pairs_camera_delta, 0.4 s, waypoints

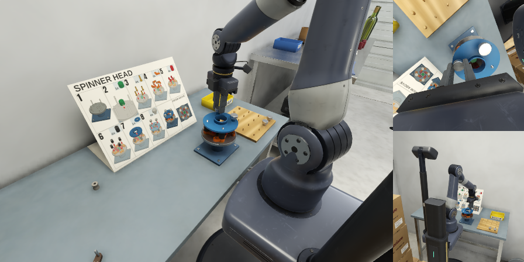R 81 -85 711, -3 80 60, 52 52 -68, 24. Base. Camera 1314, 3 -80 -60

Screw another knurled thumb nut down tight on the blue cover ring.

position x=+1 y=+1 z=+0 rotation rx=-2.1 ry=+41.0 rz=+30.8 grip=-24 | base forward=+0 left=-1 turn_left=+0.0
